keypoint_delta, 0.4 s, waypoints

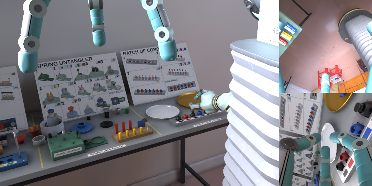R 231 470 1125, -39 33 86, -19 89 -42, 19, tips 0 -17 147, 15 8 147, -15 9 147. L -49 57 316, 0 100 0, -15 0 99, 142, tips 0 82 147, 71 -41 147, -71 -41 147. Base. Camera 553, -2 34 94, 100 5 0

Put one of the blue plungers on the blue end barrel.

R502461558534600465501554455t500501500i500500500m500500500 B500500500
